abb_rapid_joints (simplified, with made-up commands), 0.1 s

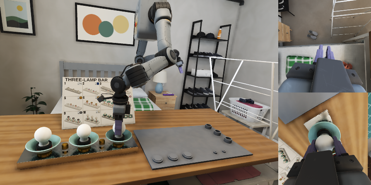R joints 7 33 139 62 72 -59 159, -182 -639 100, 0 0 -100, -7 -100 0, 56. L joints -14 10 1 124 -5 -82 4, 438 301 271, 48 13 -87, -4 -98 -17, 14. Torso joints 778. Base. Camera -182 -1288 446, 12 96 -26, 99 -10 8
T_ROB_R: MoveAbsJ [6.6,33.4,138.7,61.7,72.5,-59.4,158.6], v10, fine, tool0;
T_ROB_R: g_MoveTo 56.1;
T_ROB_L: MoveAbsJ [-13.9,9.5,1.5,124.2,-5.3,-82.0,3.8], v10, fine, tool0;
T_ROB_L: g_MoveTo 14.0;
Set_torso [778.3];
Set_base [0.0,0.0,0.0];

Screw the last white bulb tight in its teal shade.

T_ROB_R: MoveAbsJ [6.7,33.5,138.8,61.7,72.5,-59.3,158.9], v10, fine, tool0;
T_ROB_R: g_MoveTo 80.2;
Set_base [0.1,0.0,0.0];
